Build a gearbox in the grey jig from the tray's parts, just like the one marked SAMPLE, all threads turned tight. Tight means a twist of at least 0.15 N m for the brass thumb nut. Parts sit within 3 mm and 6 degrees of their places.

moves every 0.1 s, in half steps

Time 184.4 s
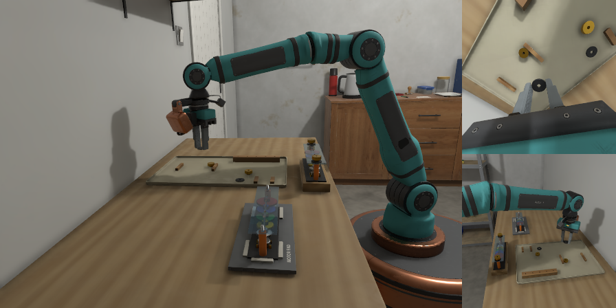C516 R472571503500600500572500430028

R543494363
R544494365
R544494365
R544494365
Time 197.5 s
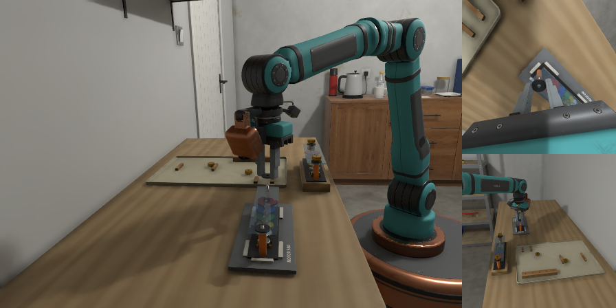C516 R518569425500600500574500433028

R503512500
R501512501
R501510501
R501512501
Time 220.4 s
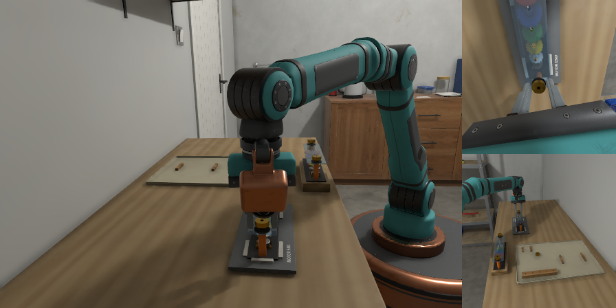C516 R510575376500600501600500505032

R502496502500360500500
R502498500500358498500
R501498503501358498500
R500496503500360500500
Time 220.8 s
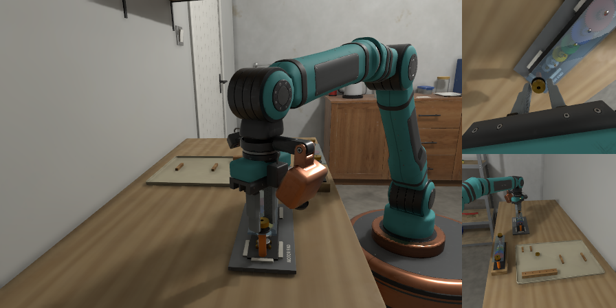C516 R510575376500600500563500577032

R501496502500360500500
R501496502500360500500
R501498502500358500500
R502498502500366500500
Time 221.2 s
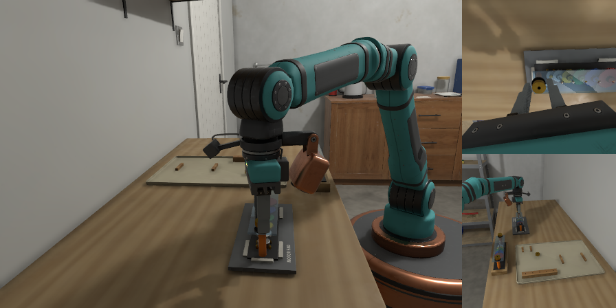C516 R510575376500600500485500599032

R502496502500406500500
R504496501500450500500
R502496501
hold
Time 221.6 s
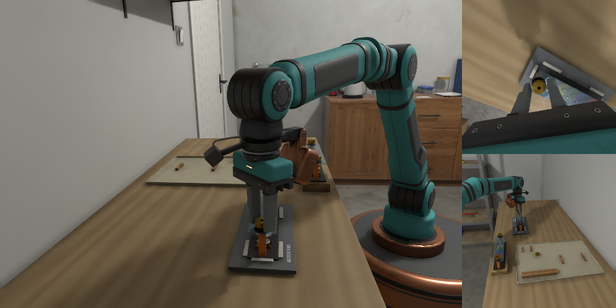C516 R510575376500600500446500584032

hold
hold
hold
R501496503500500500468
hold
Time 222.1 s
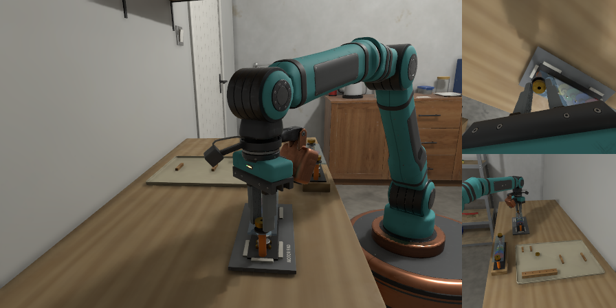C516 R510575376500600500446500584024

hold
hold
R502496501500526500500
R502496501500570500500
R502496501500612500500
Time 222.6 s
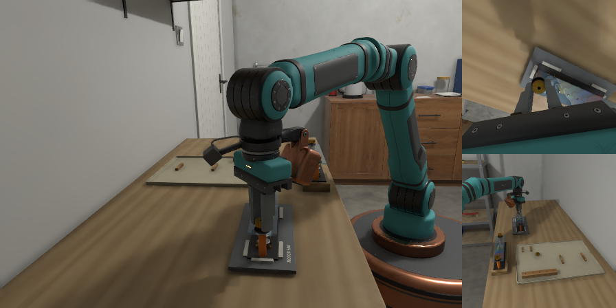C516 R510575376500600500458500591024

R502496501500634500500
R501496502500640500500
R502496502500640500500
R502496502500640500500
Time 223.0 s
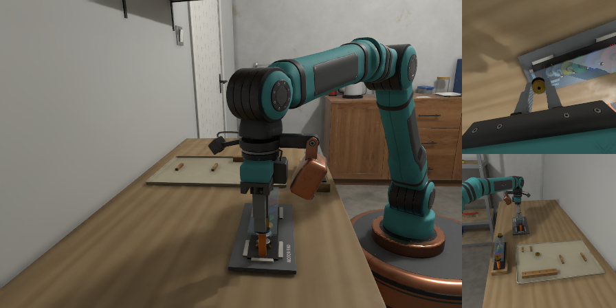C516 R510575376500600500537500593024

R503496501500640500500
R501496502500642500500
R501496501500642500500
R502496501500642500500
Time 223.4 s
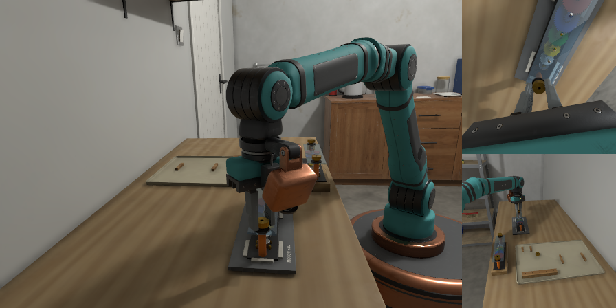C516 R510575376500600500594500535024

R502496501500640500500
R502498502500640500500
R502498502500640500500
R502498501500642500500
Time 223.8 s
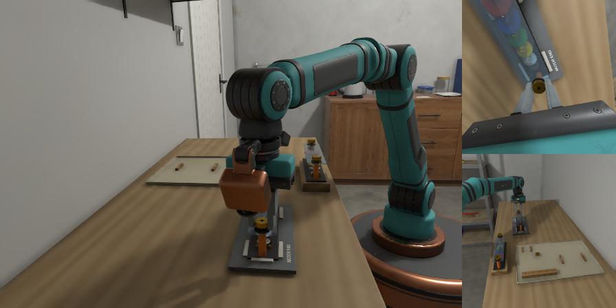C516 R510575376501600500593500464024

R503498501500642500500
R501496502500642500500
R502496501500640500500
R502496501500640500500
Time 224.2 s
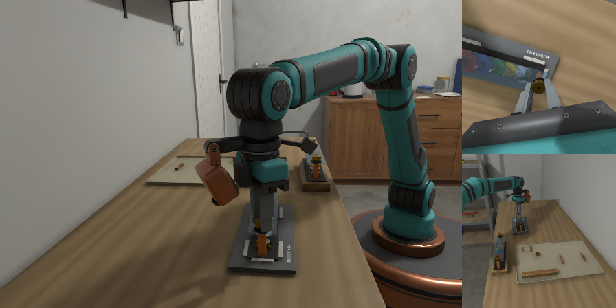C516 R510575376500600500525500403024

R501498502500640500500
R502498502500642500500
R502496502500642500500
R501496502500642500500
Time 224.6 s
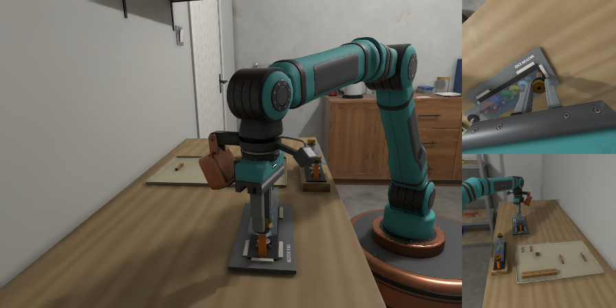C516 R510575376500600500445500416024

R501496502500640500500
R501496501500640500500
R502498501500640500500
R501496503500642500500
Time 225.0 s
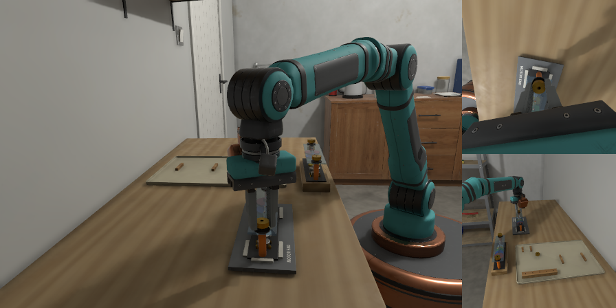C516 R510575376500600500403500474024

R502496502500642500500
R502496502500616500500
R502496501500572500500
hold
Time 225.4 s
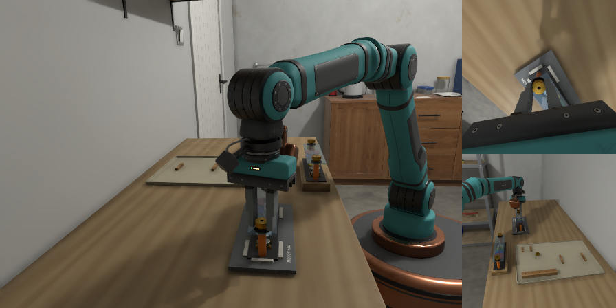C516 R510575376500600500413500549024

hold
hold
hold
R501496502500454500510
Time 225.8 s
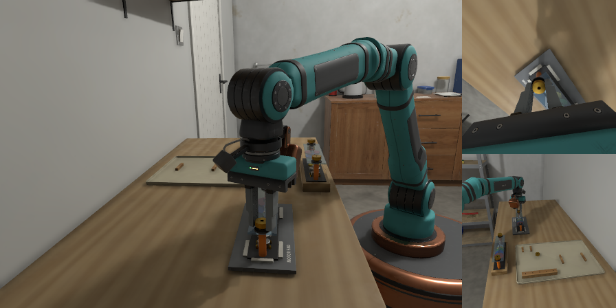C516 R510575376500600500416500555024

R501496502500406500508
R501496502500370500500
R501498504500360500500
R503498504500360500500
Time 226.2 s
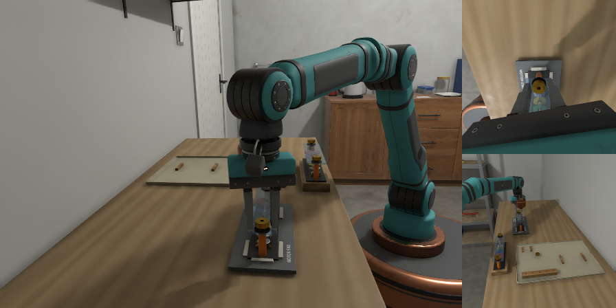C516 R510575376500600500401500485032

R502496502500358500500
R502496501500358500500
R502496501500358500500
R502496501500360500500
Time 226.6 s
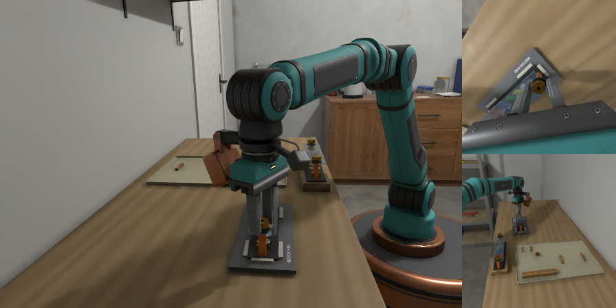C516 R510575376500600500445501416032

R503496503498360501500
R502496504498360501500
R503496503498358501500
R502496502500358500500
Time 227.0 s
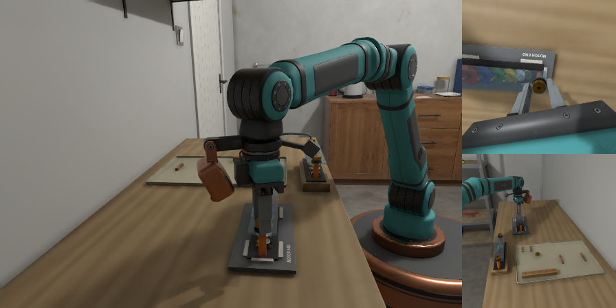C516 R510575376500600500525500403032

R502496502500360500500
R501496503500360500500
R501496503498360499500
R501496501499358499500
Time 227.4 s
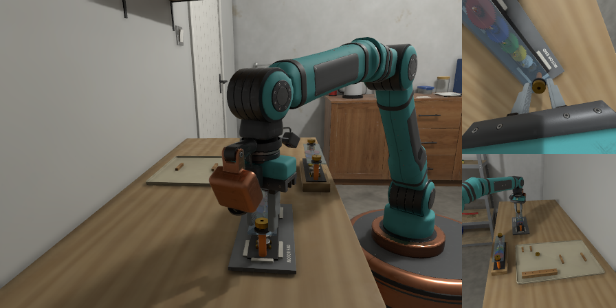C516 R510575376500600500589500454032

R501498502500358500500
R501498502500360500500
R502496502500360500500
R502496502500360500500
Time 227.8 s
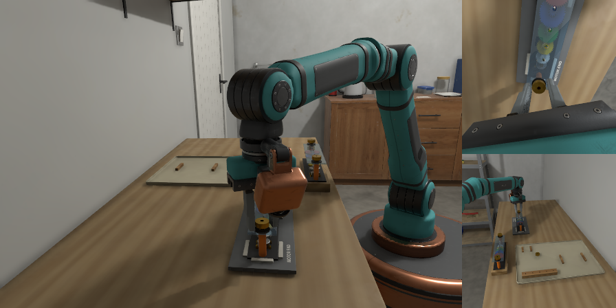C516 R510575376500600500594500535032

R501496502500358500500
R501496503500358500500
R500496503500360500500
R501496502500360500500
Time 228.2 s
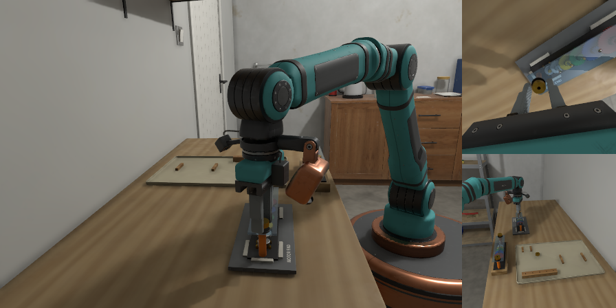C516 R510575376499600500537500593032

R503496501500360500500
R502498501500358500500
R502498502500366500500
R502498502500406500500
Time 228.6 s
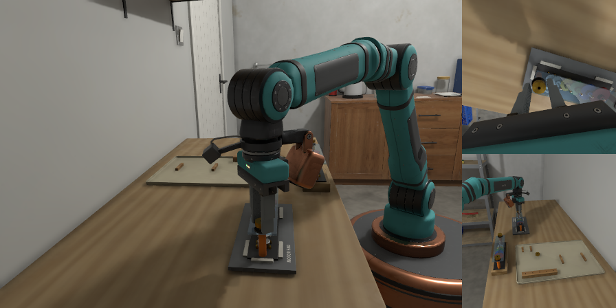C516 R510575376500600499457500590032

R501496503502450501500
hold
hold
hold
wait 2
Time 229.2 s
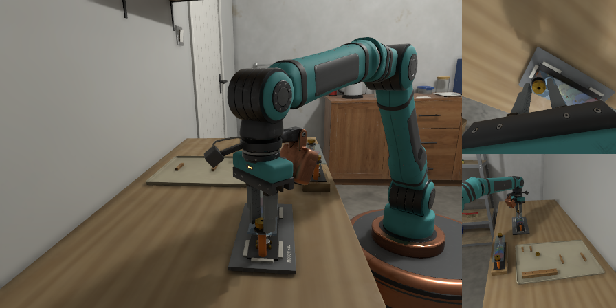C516 R510575376499600500446499584032

hold
R502496504
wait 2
R501496503498500499468
hold
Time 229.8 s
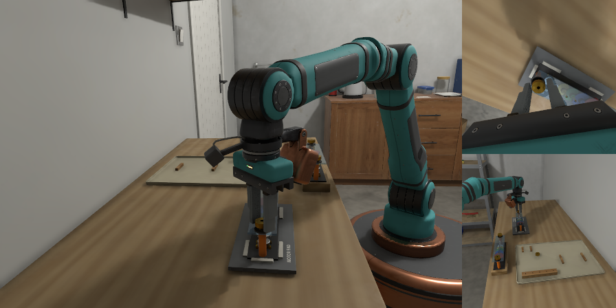C516 R510575376500600500446500584025

hold
hold
R502496501500526500500
R502496501500570500500
